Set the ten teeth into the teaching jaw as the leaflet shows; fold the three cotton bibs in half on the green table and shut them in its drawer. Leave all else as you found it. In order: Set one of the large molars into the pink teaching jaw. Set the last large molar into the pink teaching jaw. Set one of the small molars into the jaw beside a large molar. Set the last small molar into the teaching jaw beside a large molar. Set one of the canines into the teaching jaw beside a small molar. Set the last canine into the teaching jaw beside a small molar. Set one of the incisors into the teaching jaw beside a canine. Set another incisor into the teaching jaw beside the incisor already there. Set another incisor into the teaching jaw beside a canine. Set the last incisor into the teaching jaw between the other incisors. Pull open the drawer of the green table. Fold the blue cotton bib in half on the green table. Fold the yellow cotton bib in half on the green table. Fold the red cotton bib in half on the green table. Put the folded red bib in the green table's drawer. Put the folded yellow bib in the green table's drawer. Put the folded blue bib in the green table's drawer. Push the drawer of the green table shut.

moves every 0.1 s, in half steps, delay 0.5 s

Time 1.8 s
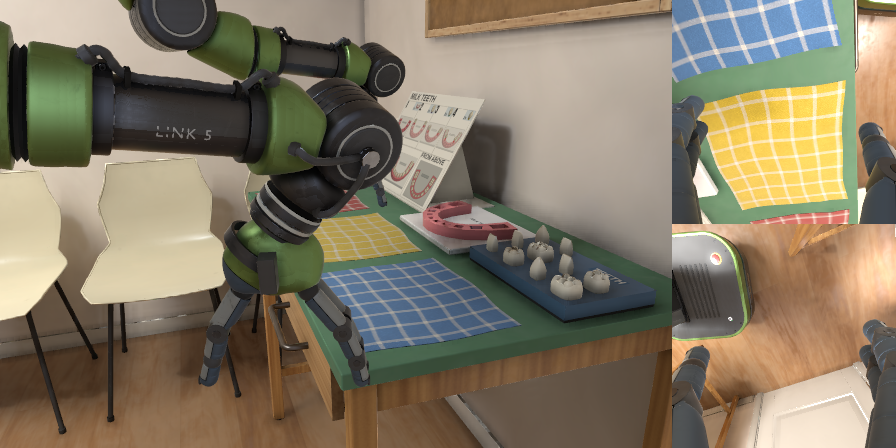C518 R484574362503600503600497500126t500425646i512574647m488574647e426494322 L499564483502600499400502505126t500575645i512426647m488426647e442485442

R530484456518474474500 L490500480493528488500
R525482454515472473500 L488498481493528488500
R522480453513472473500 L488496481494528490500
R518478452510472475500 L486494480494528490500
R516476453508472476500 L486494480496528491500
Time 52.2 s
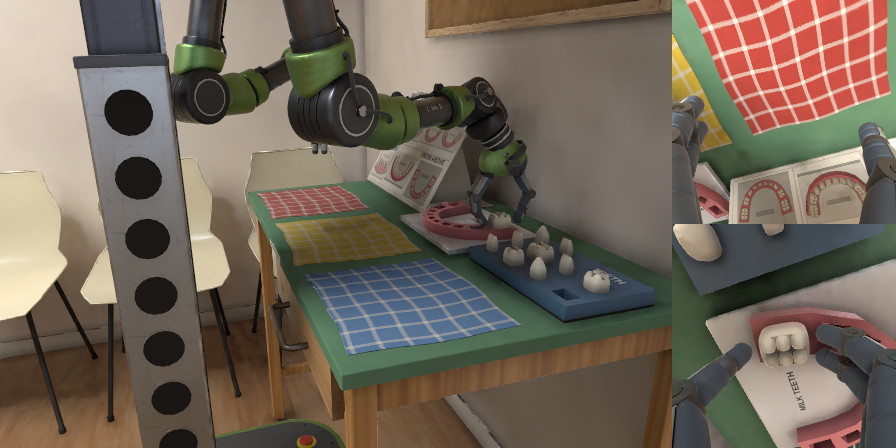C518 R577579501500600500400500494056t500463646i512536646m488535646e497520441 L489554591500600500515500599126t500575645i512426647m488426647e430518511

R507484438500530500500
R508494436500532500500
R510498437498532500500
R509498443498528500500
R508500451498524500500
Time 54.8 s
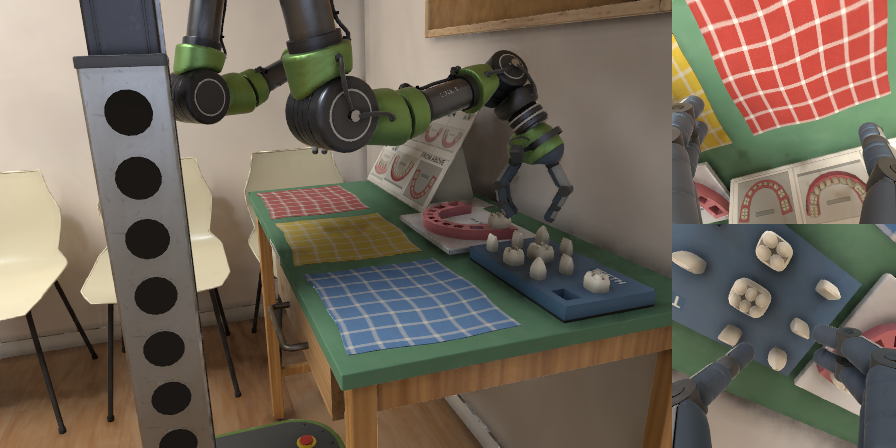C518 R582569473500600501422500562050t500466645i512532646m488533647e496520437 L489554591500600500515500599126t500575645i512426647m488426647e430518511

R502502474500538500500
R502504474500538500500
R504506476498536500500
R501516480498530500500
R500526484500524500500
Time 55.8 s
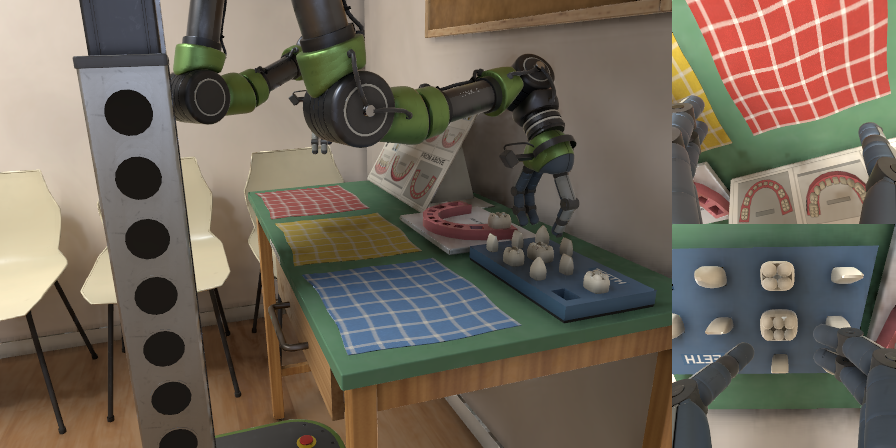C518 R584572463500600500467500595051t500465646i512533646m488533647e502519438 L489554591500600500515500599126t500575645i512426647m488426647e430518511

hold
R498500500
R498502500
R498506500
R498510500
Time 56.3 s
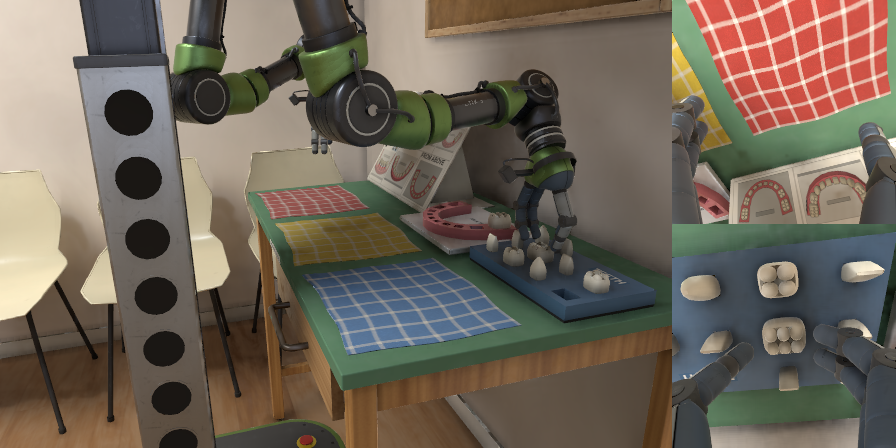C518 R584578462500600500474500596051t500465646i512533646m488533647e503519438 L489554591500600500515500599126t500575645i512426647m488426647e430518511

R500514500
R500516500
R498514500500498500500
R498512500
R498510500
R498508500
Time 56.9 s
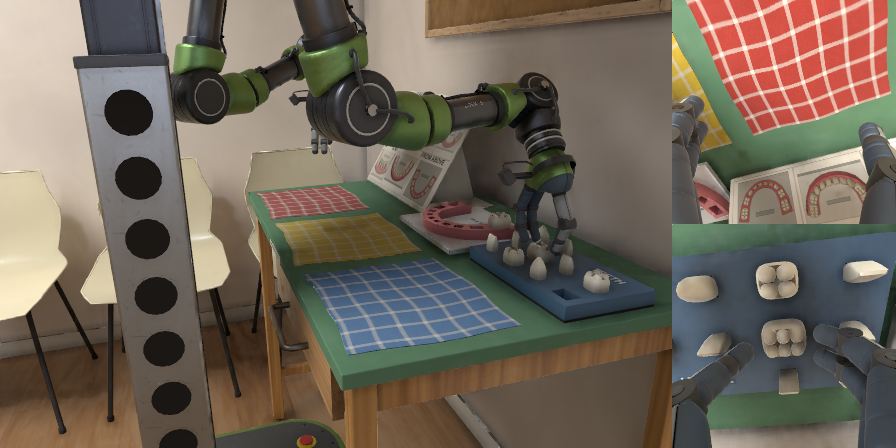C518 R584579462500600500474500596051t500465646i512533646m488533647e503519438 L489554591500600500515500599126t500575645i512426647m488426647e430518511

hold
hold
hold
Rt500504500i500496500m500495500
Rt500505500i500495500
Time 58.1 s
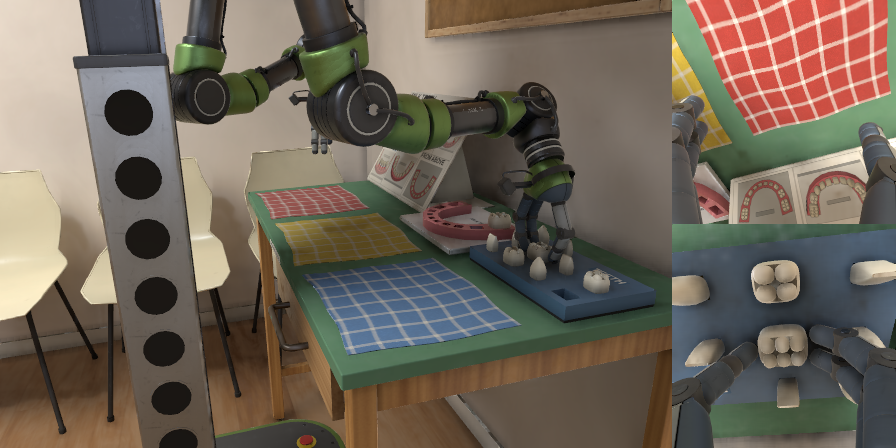C518 R584583462500600500473500596043t500469646i512529646m488529647e503519438 L489554591500600500515500599126t500575645i512426647m488426647e430518511

Rt500521493i500485496m500486495
Rt500516495i500488497m500488496
Rt500515496
Rt500515496i500487497m500487497
hold
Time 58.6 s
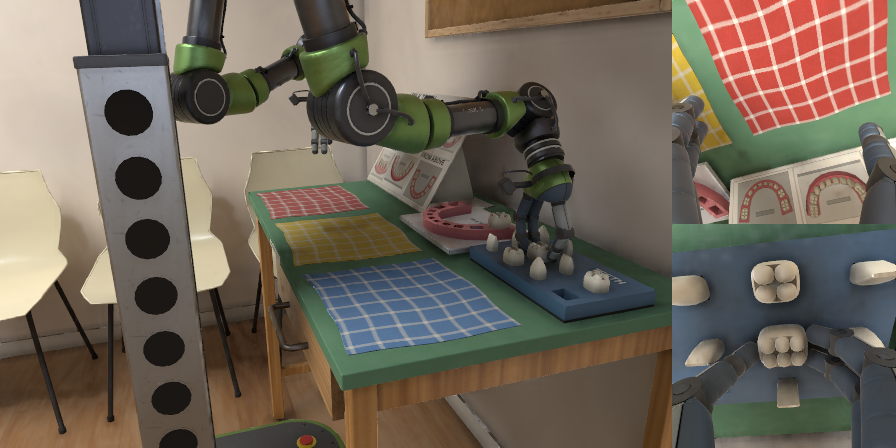C518 R584583462500600500473500596036t500472645i512526646m488524647e503519438 L489554591500600500515500599126t500575645i512426647m488426647e430518511

Rt500516495m500486496
Rt500517495i500486496
hold
R500494500t500518495i500485496
R500490500t500518494m500485495
R500484500m500484495
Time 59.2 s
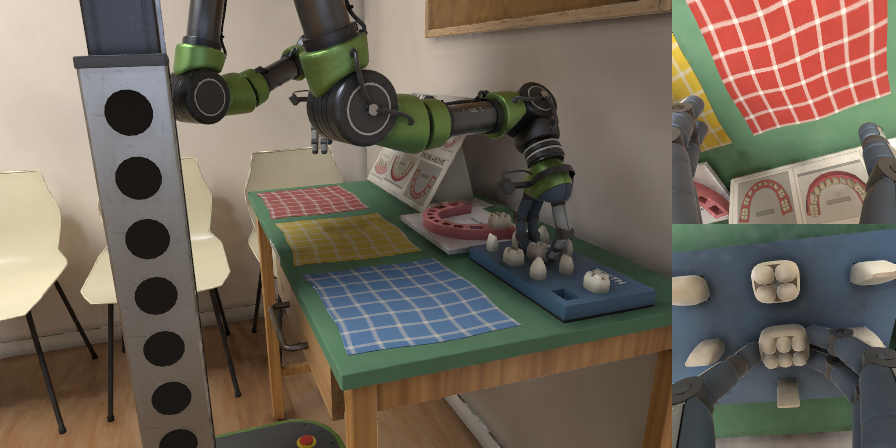C518 R584583462500600500473500596034t500474644i512526646m488524647e503519438 L489554591500600500515500599126t500575645i512426647m488426647e430518511

R498480498t500519494i500484495
R498474498
R498470498m500483494
R498470500t500520493i500483495
R498474500
R498480500t500521493
R498484500
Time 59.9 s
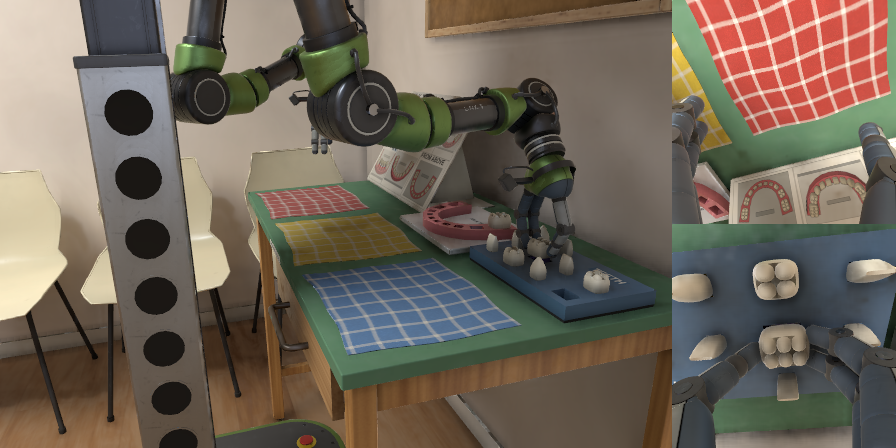C518 R584580462500600500473500596033t500474645i512526646m488524647e503519438 L489554591500600500515500599126t500575645i512426647m488426647e430518511

hold
hold
hold
R498488500
R495474503
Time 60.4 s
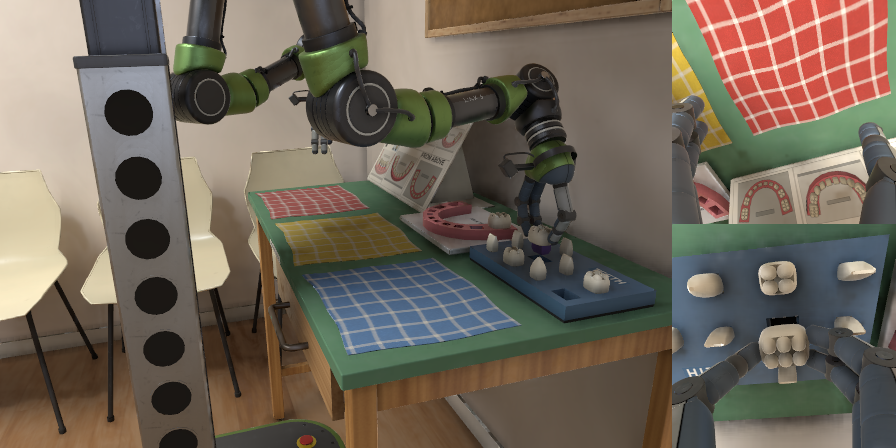C518 R584575462500600500473500596033t500474645i512526646m488524646e503519438 L489554591500600500515500599126t500575645i512426647m488426647e430518511

R494458511500496500500
R493452521500490500500
R490462537500480500500
R486476551500470500500
R485490558500464500500
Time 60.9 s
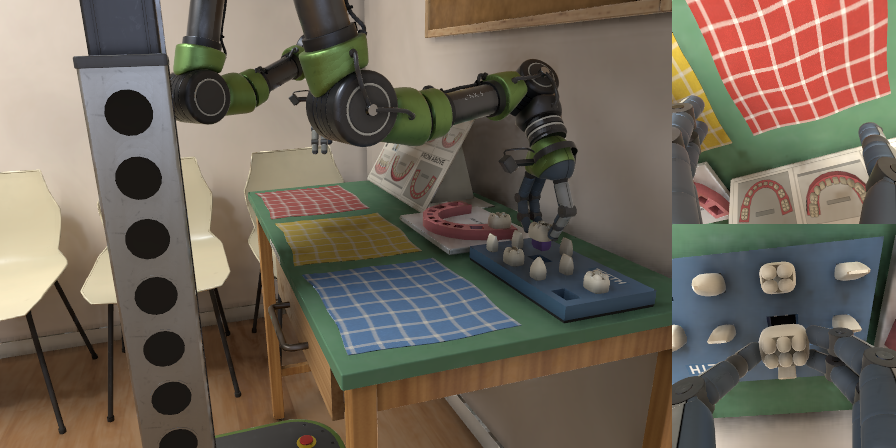C518 R584573462500600500473500596033t500474645i512526646m488524646e503519438 L489554591500600500515500599126t500575645i512426647m488426647e430518511

R484496562500462500500
R484498562500462500500
R484498562500462500500
R485498560502462500500
R487498561502462500500
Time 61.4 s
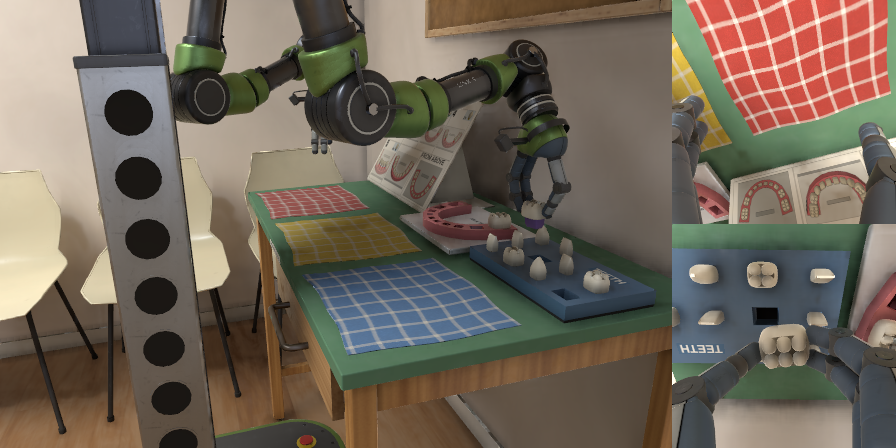C518 R582565468500600500463500593033t500474645i512526646m488524646e503519440 L489554590500600500515500599126t500575645i512426647m488426647e430518511

R485498560502462500500
R485498560500462500500
R485500560500462500500
R487500561500462500500
R485500560502462500500
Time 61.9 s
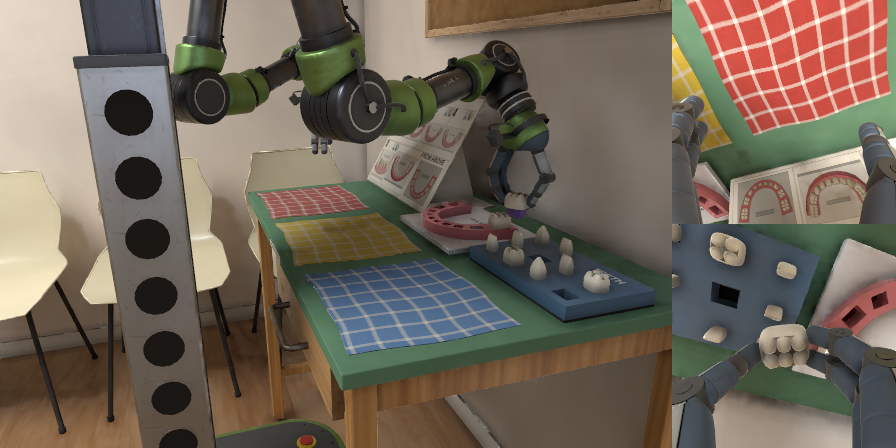C518 R579565483500600499435500576033t500474645i512526646m488524646e501519442 L489554591500600500515500599126t500575645i512426647m488426647e430518511

R485498560502462500500
R484498562502462498500
R487498561502462498500t500520493i500482494m500482494
R485498560502462500500
R485498560500462500500
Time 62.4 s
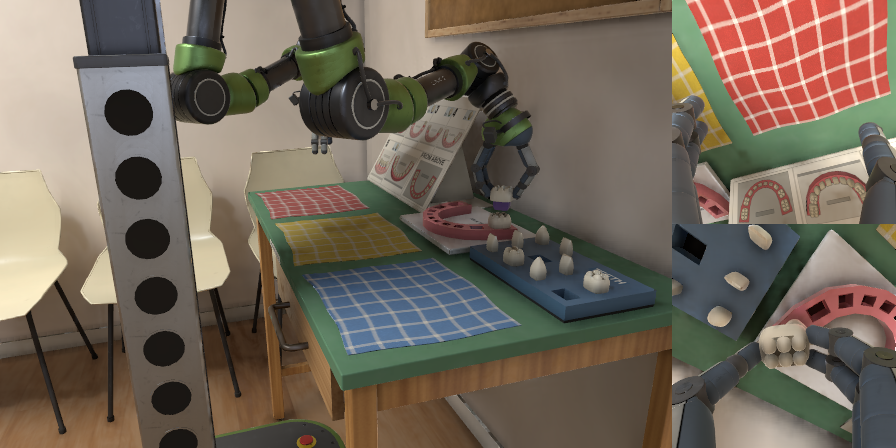C518 R576565497500600499416500554033t500474645i512526646m488524646e501518446 L489554591500600500515500599126t500575645i512426647m488426647e430518511

R485498560500462500500
R485498560500462500500
R485498560502462500500
R487498561502462500500
R487498561502462500500
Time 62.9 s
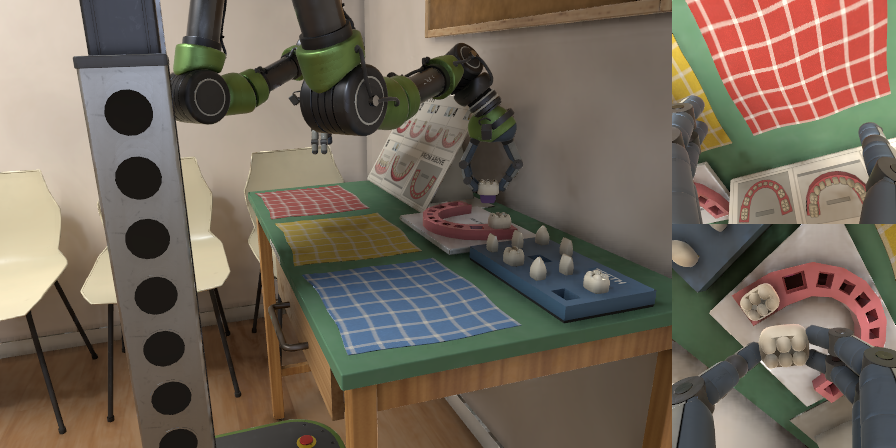C518 R573565511500600500404500528033t500474645i512526646m488524646e501517450 L489554591500600500515500599126t500575645i512426647m488426647e430518511

R487498561502462500500
R484500562502462500500
R484502562502462498500
R483506558500466498500
R484508554500470500500
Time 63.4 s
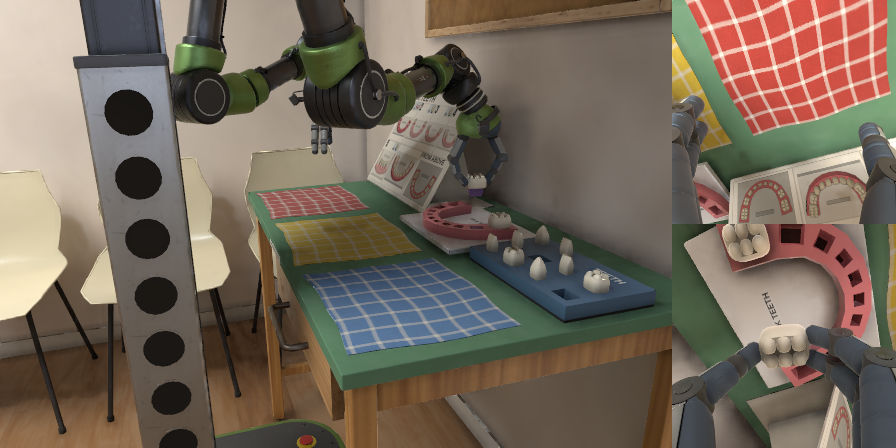C518 R570565525500600499400500499033t500474645i512526646m488524646e502515455 L489554591500600500515500599126t500575645i512426647m488426647e430518511

R485510544502478500500
R489508535502484500500
R491504519
hold
R498498500502498500500
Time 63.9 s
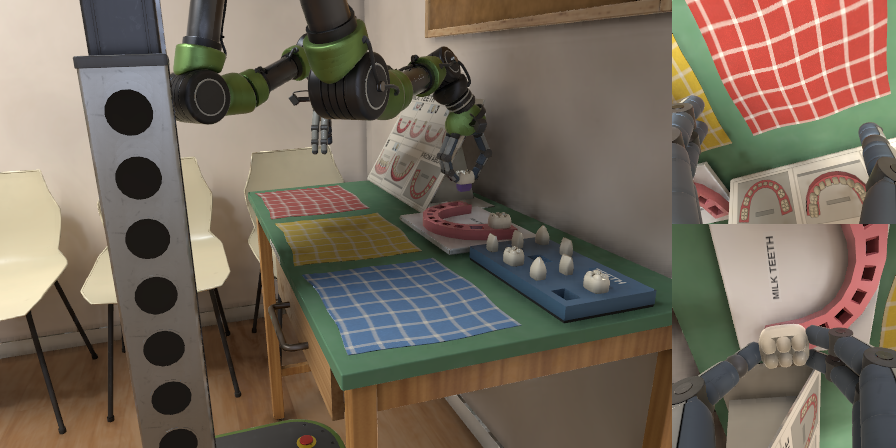C518 R567566539500600499404500471033t500474645i512526646m488524646e503513461 L489554591500600500515500599126t500575645i512426647m488426647e430518511

hold
hold
R498502498
R498504498
R498508498
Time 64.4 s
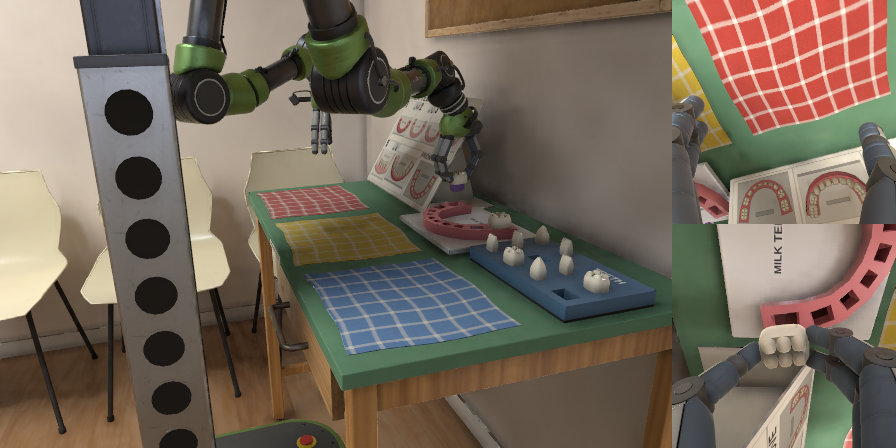C518 R565568545500600500407500462033t500474645i512526646m488524646e504511464 L489554591500600500515500599126t500575645i512426647m488426647e430518511

R498510498
R496514497500498500500
R496518497
R496520497
R498520498
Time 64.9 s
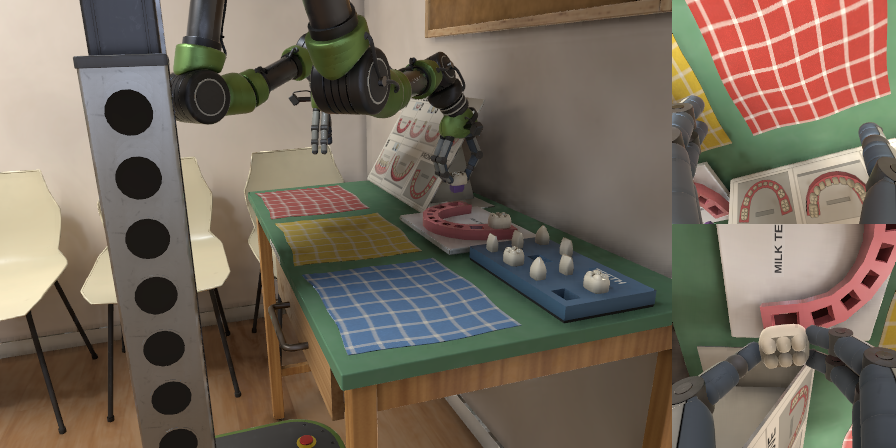C518 R565568545500600500408500461033t500474645i512526646m488524646e504511464 L489554591500600500515500599126t500575645i512426647m488426647e430518511

R498520498
R498520498
R498520498
R498518498
R500516498
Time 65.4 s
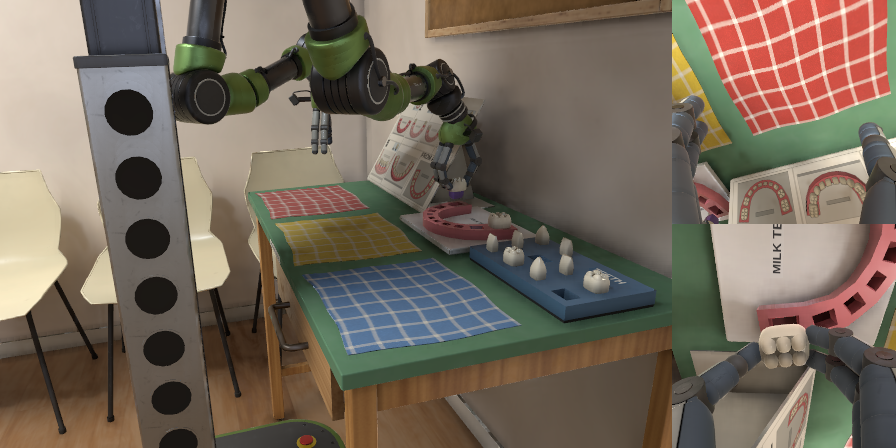C518 R565572545500600500408500461033t500474645i512526646m488524646e504511464 L489554591500600500515500599126t500575645i512426647m488426647e430518511

R500514498
R500510498
R498508498
hold
hold
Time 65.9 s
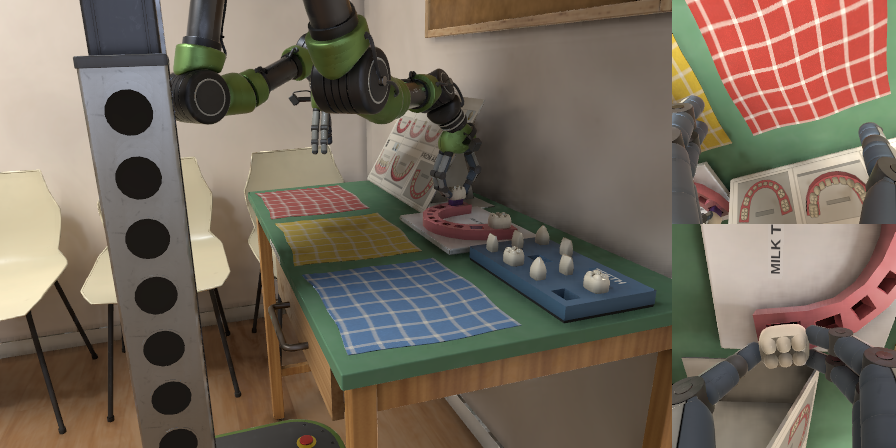C518 R565577545500600500408500461033t500474645i512526646m488524646e504511464 L489554591500600500515500599126t500575645i512426647m488426647e430518511

hold
hold
hold
hold
R501498496
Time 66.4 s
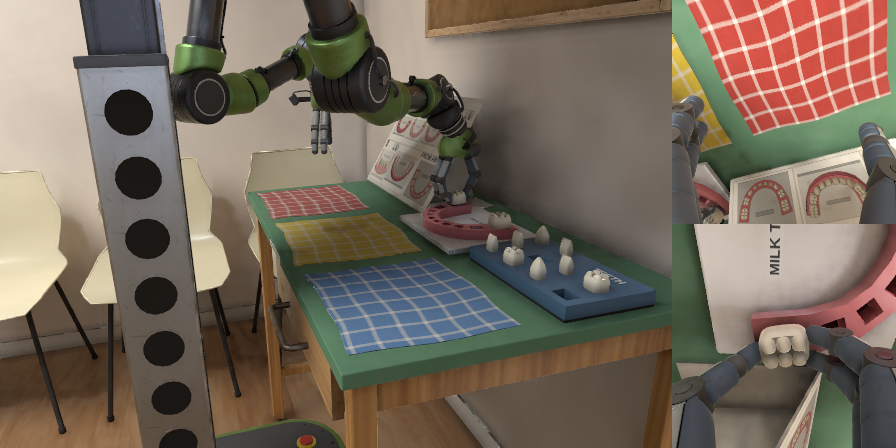C518 R565579545500600500408500461033t500474645i512526646m488524646e504511465 L489554591500600500515500599126t500575645i512426647m488426647e430518511

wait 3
R498500498
R498504498
R498508498
R500510498
R500510498
R499510496
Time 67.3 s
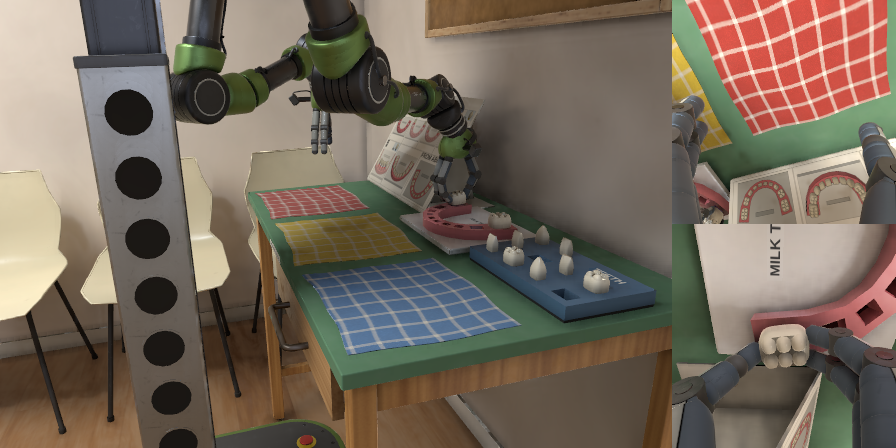C518 R565579544500600500408500461033t500474645i512526646m488524646e504511464 L489554591500600500515500599126t500575645i512426647m488426647e430518511

R499512496
hold
hold
R499510496
hold
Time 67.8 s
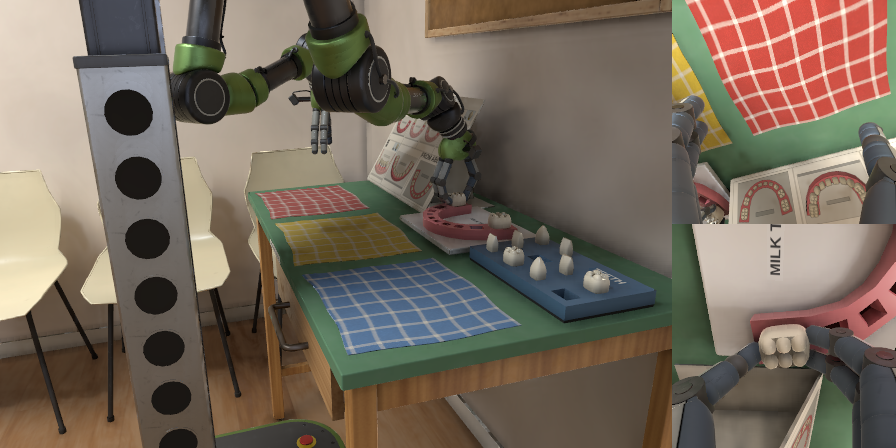C518 R565580545500600500408500461033t500474645i512525646m488524646e505511465 L489554591500600500515500599126t500575645i512426647m488426647e430518511

hold
R499508496
R499506496
R499502496
R499500496
R499498496
R499496496
hold
R498496498
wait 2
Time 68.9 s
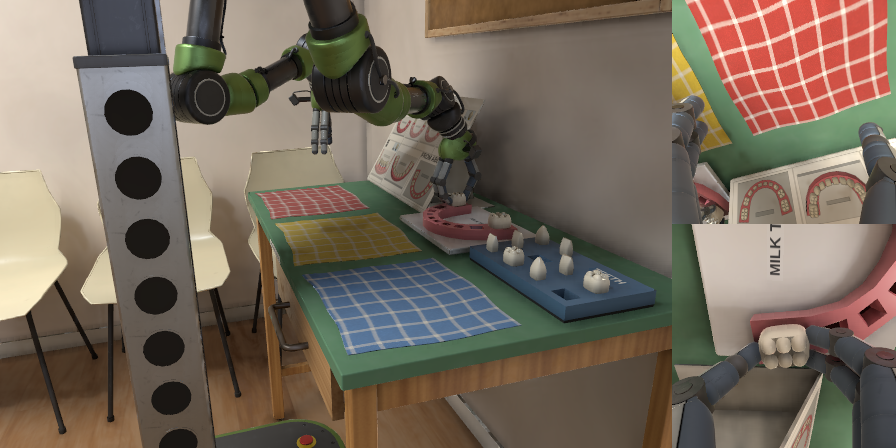C518 R565580545500600500408500461033t500474644i512525646m488524646e505511465 L489554591500600500515500599126t500575645i512426647m488426647e430518511

Rt500519494
R500496498
hold
hold
hold
hold
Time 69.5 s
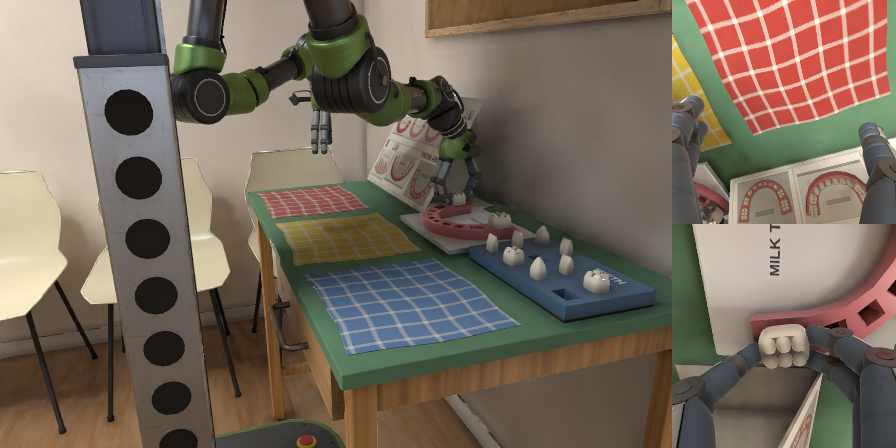C518 R565580544500600500408500461033t500474644i512525646m488524646e504511465 L489554591500600500515500599126t500575645i512426647m488426647e430518511

R498496498
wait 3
R498502498
R498504498
R500504498
R500502498
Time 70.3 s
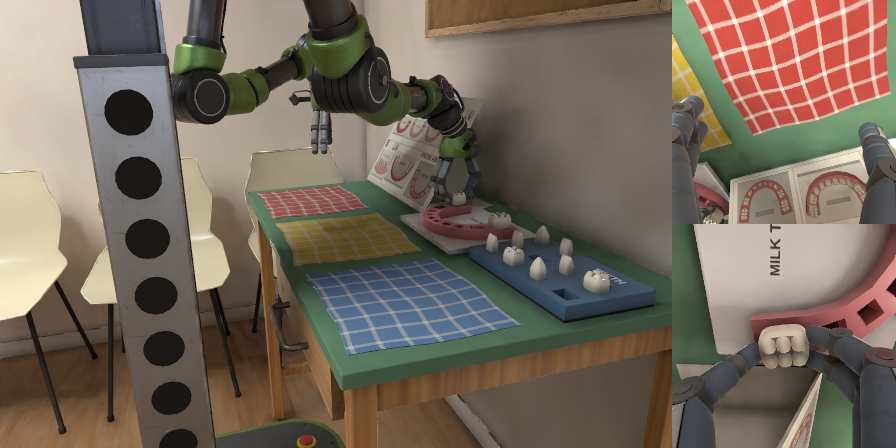C518 R565580544500600500408500461033t500474645i512525646m488524646e504511464 L489554591500600500515500599126t500575645i512426647m488426647e430518511

hold
hold
Rt500510498i500491498m500491498
Rt500501500i500499500m500499500
Rt500499500i500501500m500501500
Rt500497500i500503500m500503500
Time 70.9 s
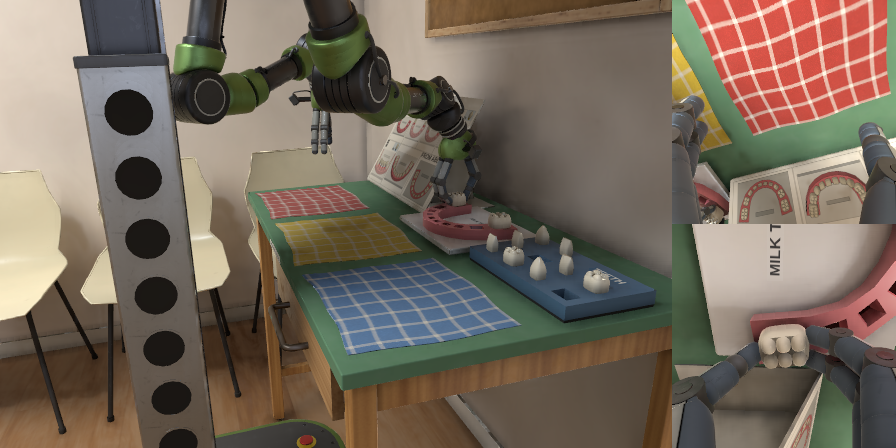C518 R565580544500600500408500461033t500474645i512525646m488524646e504511465 L489554591500600500515500599126t500575645i512426647m488426647e430518511

Rt500497500i500504500m500503500
Rt500494500i500506500m500507500
Rm500507500
Rm500505500
hold
hold
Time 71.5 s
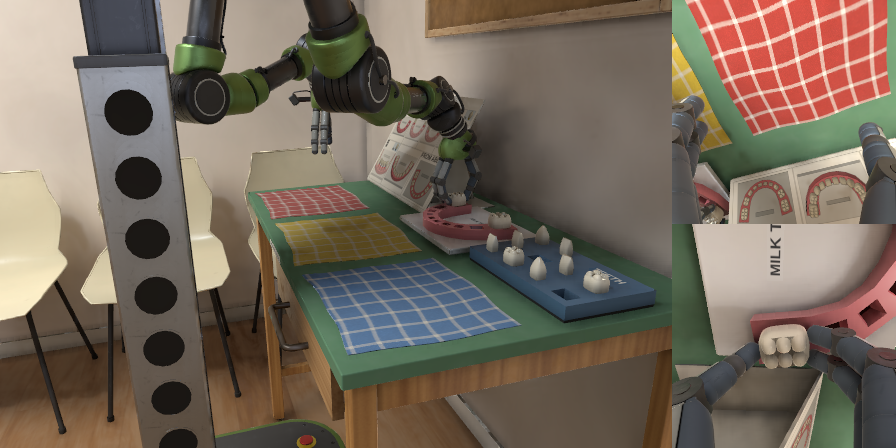C518 R565580544500600500408500461039t500471645i512528646m488526647e504511465 L489554591500600500515500599126t500575645i512426647m488426647e430518511

R498498498i500500501
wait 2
R498488498
R498474498
R499456496
R500446490
R501446466
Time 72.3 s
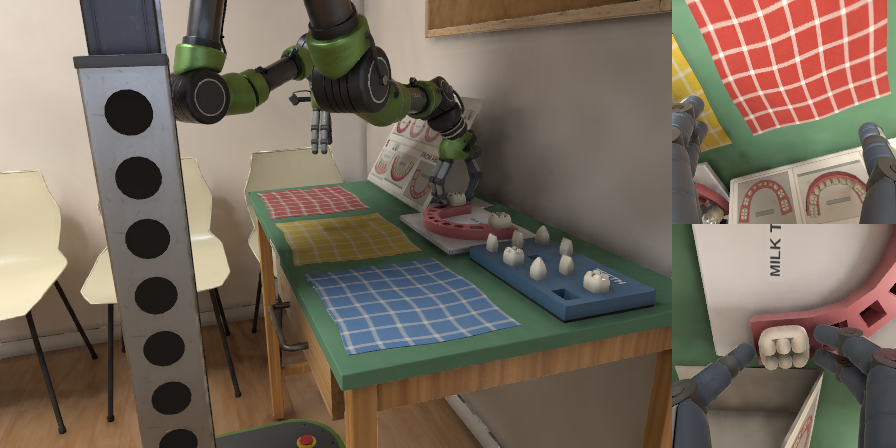C518 R565580544500600500408500461050t500466645i512533647m488533647e504511465 L489554591500600500515500599126t500575645i512426647m488426647e430518511

R503456438500504500500
R503474413500506500500
R505486404500508500500t500504501i500495500m500496500
R505496400500508500500m500495500
R505496400500508500500t500501500i500499500m500499500
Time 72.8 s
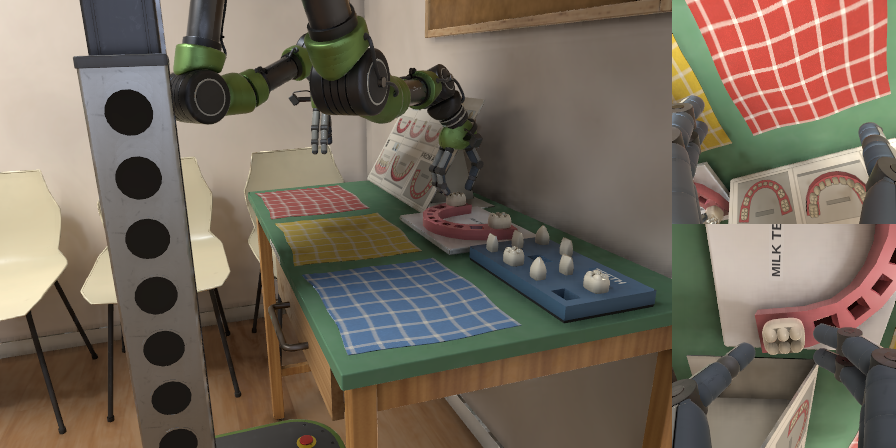C518 R565574544500600500408500461050t500466645i512533647m488533647e504512463 L489554591500600500515500599126t500575645i512426647m488426647e430518511

R505498400498506500500t500506499i500495499m500495499
R505498400498506500500t500501500i500499500m500499500
R505498402498506500500t500506499i500495499m500496499
R505498402500508500500t500499500i500501500m500500501
R505498402500508500500i500501500
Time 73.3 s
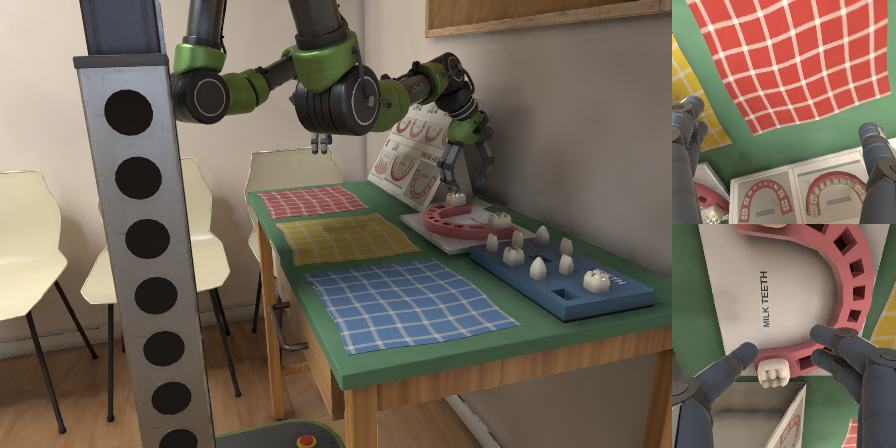C518 R566568527500600501407500465045t500469646i512530647m488531647e499517451 L489554591500600500515500599126t500575645i512426647m488426647e430518511

R505498400500508500500i500501500
R505498400498508500500
R505498402500508500500
R505498402498506500500
R505500402500506500500
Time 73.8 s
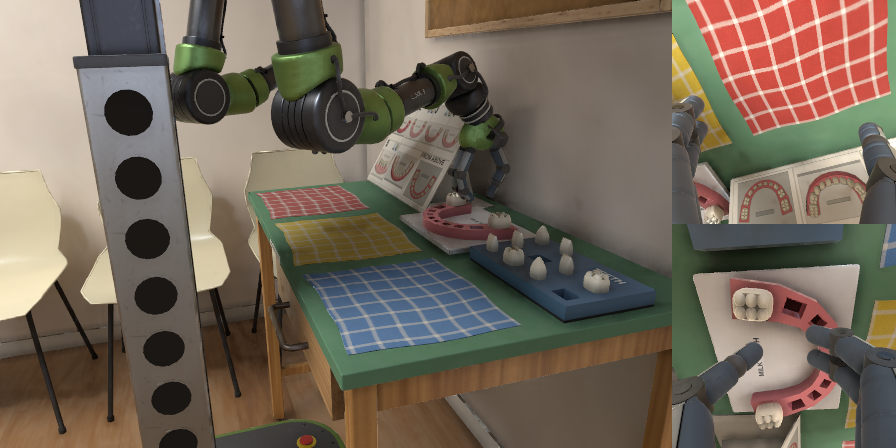C518 R568568503500600500405500470037t500473645i512527646m488527646e491521437 L489554591500600500515500599126t500575645i512426647m488426647e430518511

R507506400498506500500
R508512404
R509516414
R507516428500502500500
R504514444
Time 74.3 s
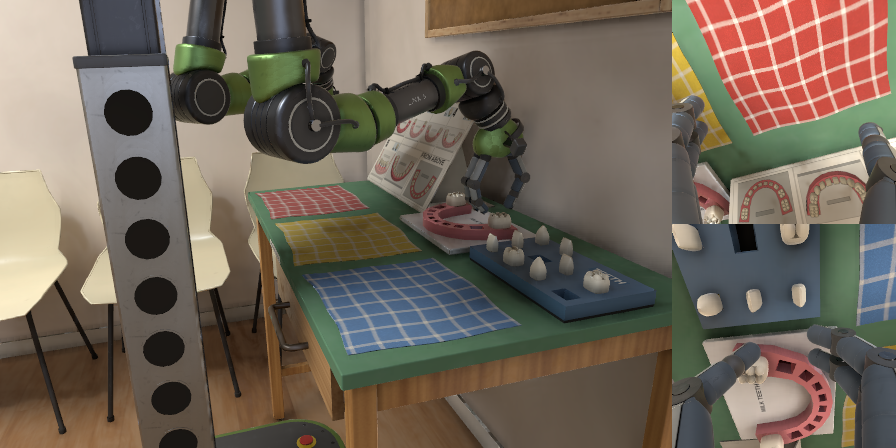C518 R569568483500600501403500475040t500471645i512528646m488528647e483522428 L489554591500600500515500599126t500575645i512426647m488426647e430518511

R502510458
R502506476
hold
hold
hold
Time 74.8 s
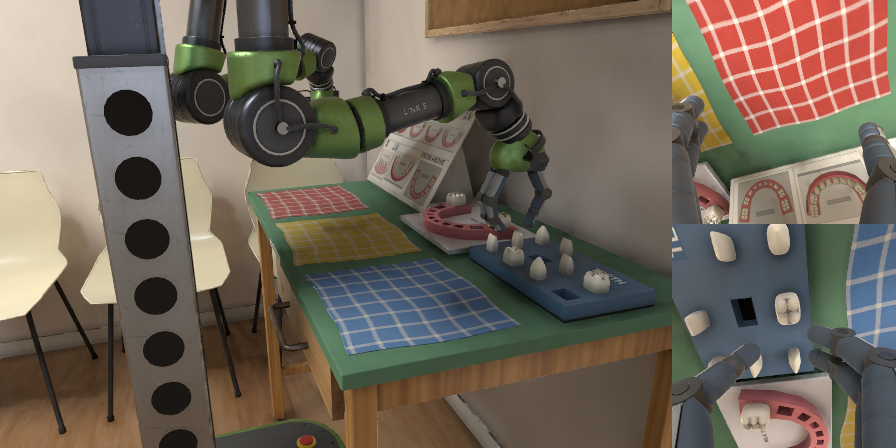C518 R571570463500600501402500478040t500471645i512528646m488528647e476522424 L489554590500600500515500599126t500575645i512426647m488426647e430518511

hold
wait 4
R498502500
R498506502
R498512502
R498516500
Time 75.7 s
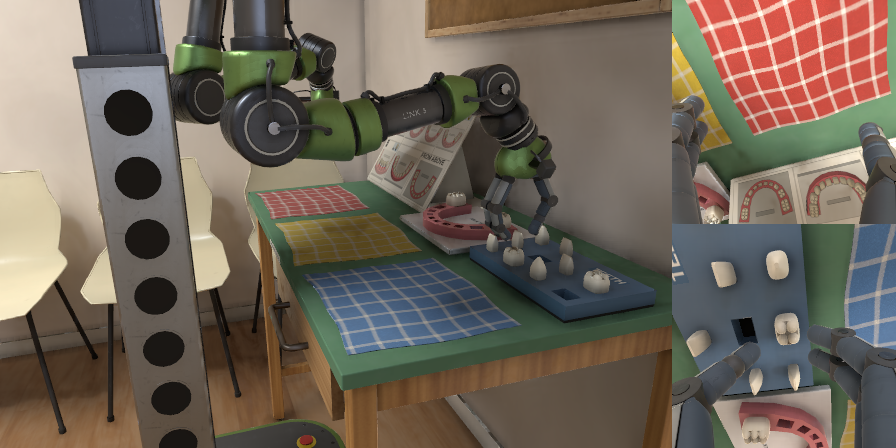C518 R572572458500600500402500478040t500471645i512528646m488528647e474522424 L489554590500600500515500599126t500575645i512426647m488426647e430518511

R498522500
R498526500
R496530499
R498528500498500498500
R496526499
R498522500
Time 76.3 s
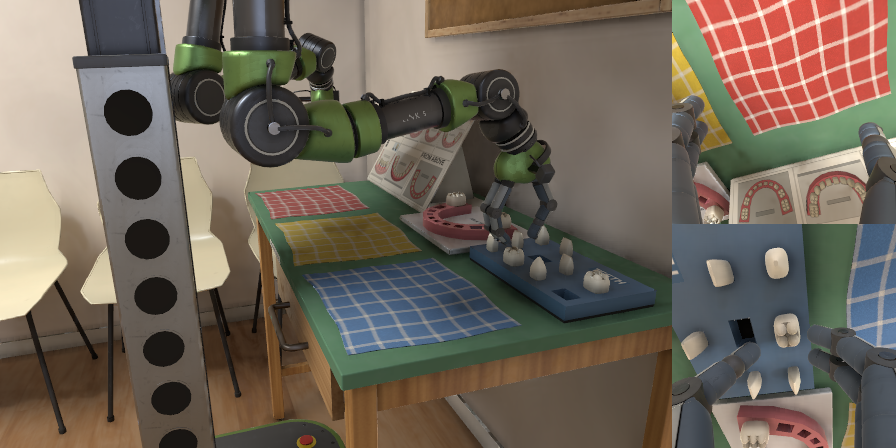C518 R572574458500600500402500478040t500471645i512528646m488528647e474522424 L489554590500600500515500599126t500575645i512426647m488426647e430518511

R498518500
R498512500
hold
R498502500
hold
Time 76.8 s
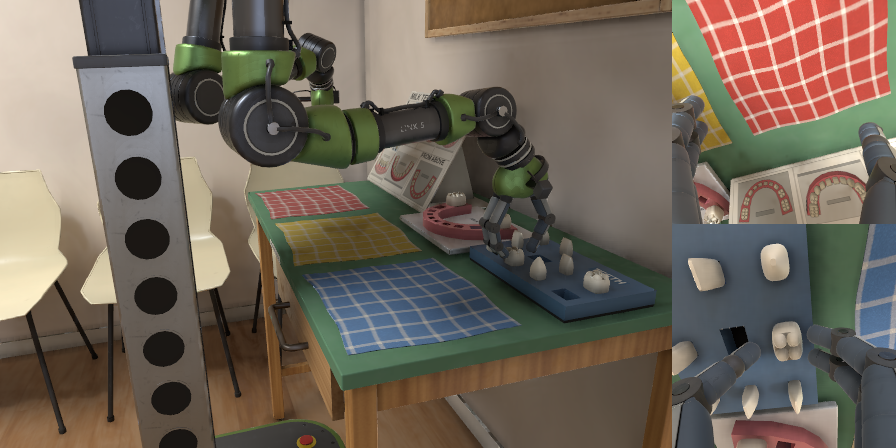C518 R572580458500600500402500478040t500471645i512528646m488528647e474522424 L489554590500600500515500599126t500575645i512426647m488426647e430518511

hold
hold
R496498499t500501500i500499500m500497499
Rt500508498i500494499m500492498
Rt500502500i500499500m500497499
Rt500509498i500493499m500493499
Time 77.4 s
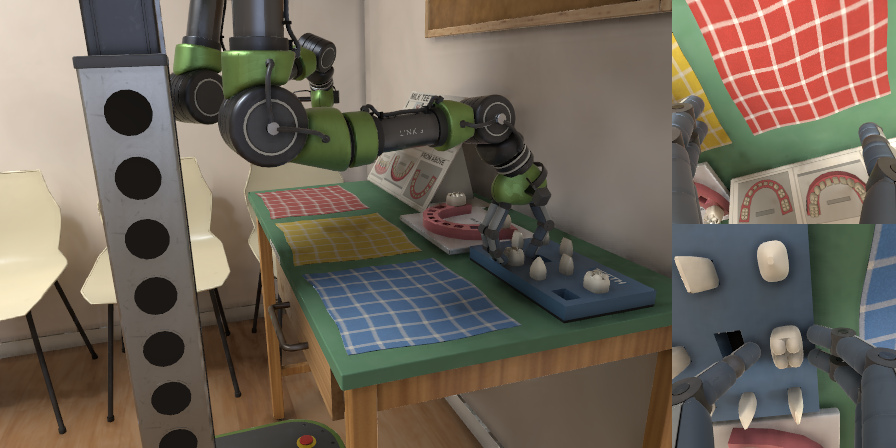C518 R571583458501600500402500478040t500471645i512528646m488528647e474522423 L489554590500600500515500599126t500575645i512426647m488426647e430518511

Rt500498501i500501501m500501501
Rt500499501i500500501m500502501
hold
Rt500503501i500496500m500496500
Ri500494500
Rt500505500
Rt500505500i500495500m500495500
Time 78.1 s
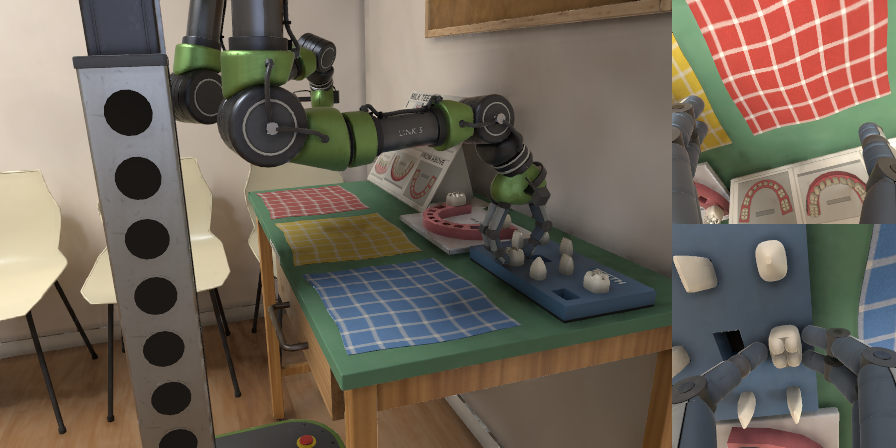C518 R571583458501600500402500478027t500478644i512523646m488522646e473522423 L489554590500600500515500599126t500575645i512426647m488426647e430518511

Rt500505500i500494500m500495500
Rt500501500i500499500m500499500
Rt500508496i500493497m500494497
Rt500517492i500487494m500488495
Rt500522489i500482492m500483493
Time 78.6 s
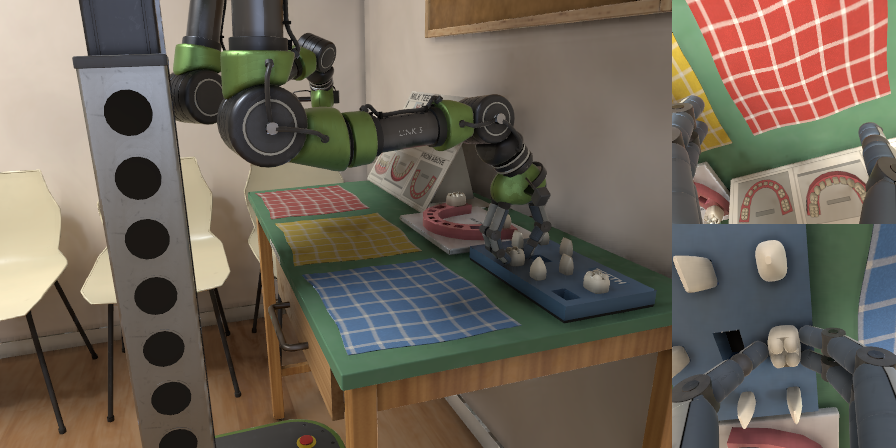C518 R571583458501600500402500478025t500478646i512520647m488520646e473522423 L489554590500600500515500599126t500575645i512426647m488426647e430518511

Rt500521491i500483493
hold
Rt500519492
Ri500482493
hold
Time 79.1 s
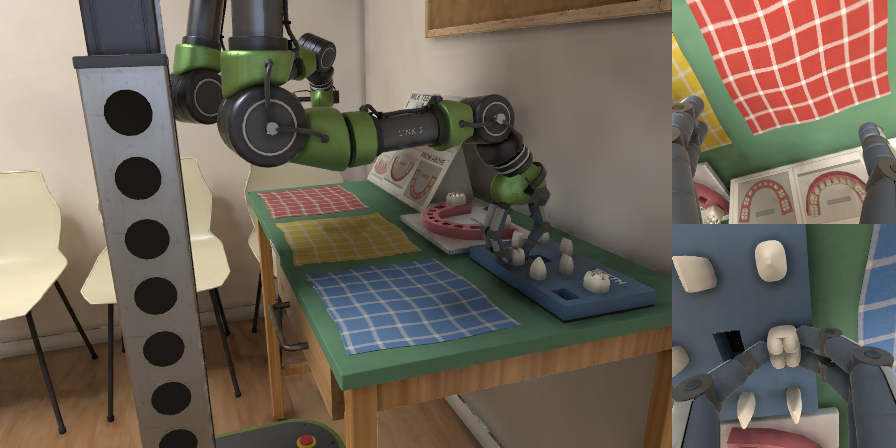C518 R571583458500600500402500478019t500482644i512518646m488518646e473522423 L489554590500600500515500599126t500575645i512426647m488426647e430518511

hold
R498496500
R498490500
R498484500
R498480498
R498474498
R498470498
R498470500
R498474500
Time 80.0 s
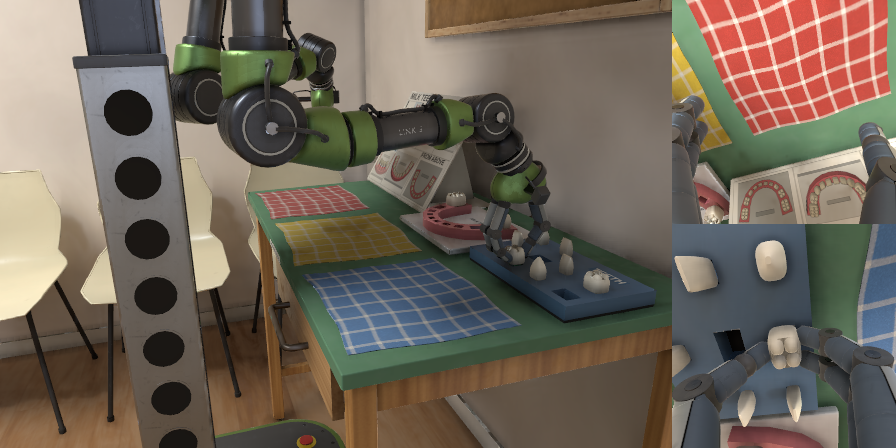C518 R571582458500600500402500478019t500482644i512518646m488518646e473522423 L489554590500600500515500599126t500575645i512426647m488426647e430518511

R498480500
R500484500
hold
hold
R498498500
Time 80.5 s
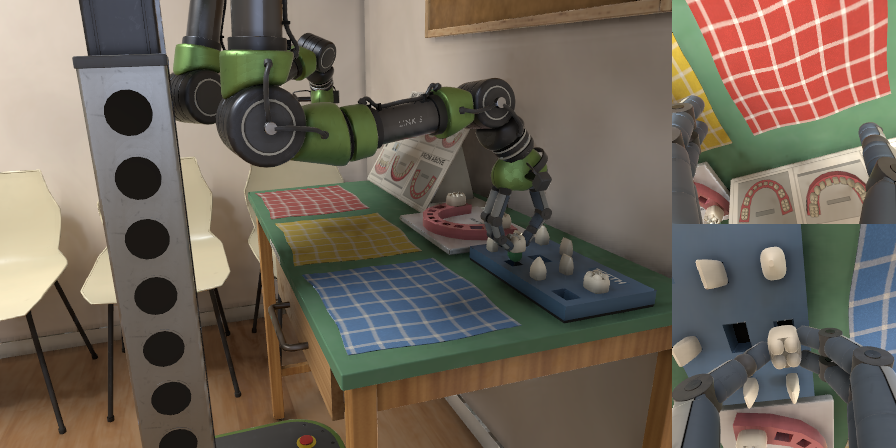C518 R571576458501600500402500478019t500482644i512518646m488518646e473522423 L489554590500600500515500599126t500575645i512426647m488426647e430518511

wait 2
R498486502500504500500
R497474508500506500500
R495462519500512500500
R491458533500518500500
R487466557500526500500
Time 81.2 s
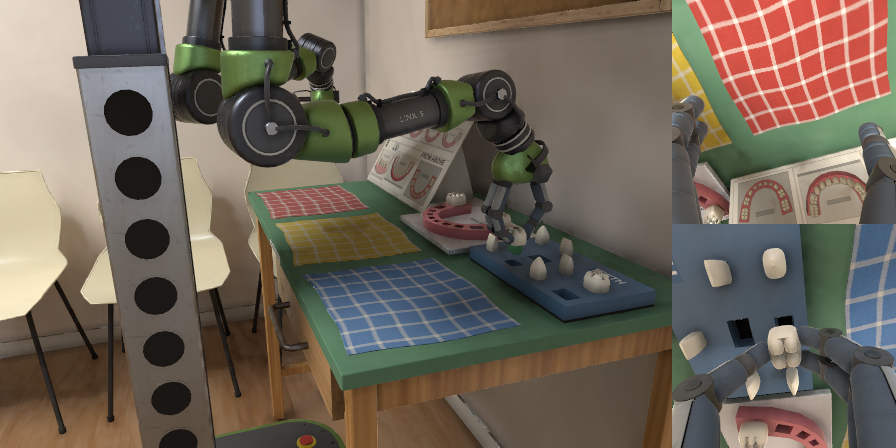C518 R571574458501600500402500478019t500482644i512518646m488518646e473522423 L489554590500600500515500599126t500575645i512426647m488426647e430518511

R484480578500532500500
R482492590500536500500
R482496594500538500500
R481496596502540500500
R481498596502540500500
